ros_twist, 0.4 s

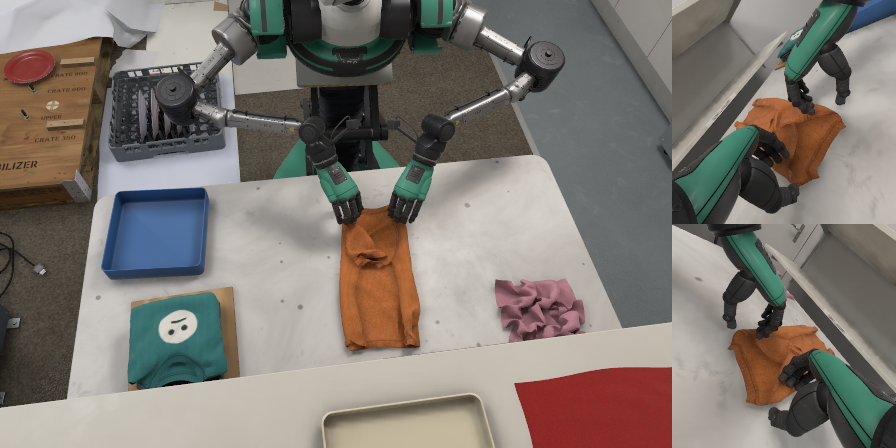R 515 -34 41, 9 5 -99, 85 52 11, 38, tips 15 20 125, 21 73 125, 4 73 126, -12 74 121, -28 76 110. L 521 98 40, 8 -5 -100, -83 55 -10, 38, tips 15 -20 124, 21 -74 125, 4 -74 125, -12 -74 122, -28 -76 109. Base. Camera 1217 -131 1093, -53 5 -85, 7 100 2

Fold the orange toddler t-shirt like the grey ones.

right_twist: {linear: {x: -0.003, y: -0.003, z: -0.033}, angular: {x: -0.03, y: 0.06, z: 0.00}}
right_gripper: {position: 0.038}
right_thumb: {thumb_x: 0.000, thumb_y: 0.000, thumb_z: 0.000}
right_index: {index_x: 0.000, index_y: 0.000, index_z: 0.000}
right_middle: {middle_x: 0.000, middle_y: 0.000, middle_z: 0.000}
right_ring: {ring_x: 0.000, ring_y: 0.000, ring_z: 0.000}
right_little: {little_x: 0.000, little_y: 0.000, little_z: 0.000}
left_twist: {linear: {x: -0.002, y: 0.004, z: -0.030}, angular: {x: 0.05, y: 0.04, z: 0.00}}
left_gripper: {position: 0.038}
left_thumb: {thumb_x: 0.000, thumb_y: 0.000, thumb_z: 0.000}
left_index: {index_x: 0.000, index_y: 0.000, index_z: 0.000}
left_middle: {middle_x: 0.000, middle_y: 0.000, middle_z: 0.000}
left_ring: {ring_x: 0.000, ring_y: 0.000, ring_z: 0.000}
left_little: {little_x: 0.000, little_y: 0.000, little_z: 0.000}
cmd_vel: {linear: {x: 0.000, y: 0.000}, angular: {z: 0.000}}
